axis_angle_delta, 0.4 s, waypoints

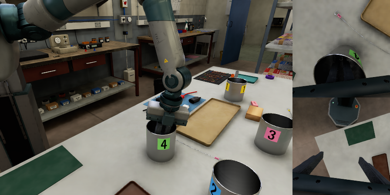R 521 28 1153, 0 0 -100, 0 100 0, 128. L 459 575 845, -7 -18 -98, 39 90 -20, 12. Base. Camera 893 352 1269, -83 35 -43, 39 92 -1

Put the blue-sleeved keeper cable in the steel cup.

right position: 0.1 0.0 0.0; rotation: 0.93 -0.35 -0.13 0.1
left position: -0.7 0.3 -0.3; rotation: -0.02 0.04 -1.00 19.2; gripper: 2.7
base: 0.0 0.0 0.0
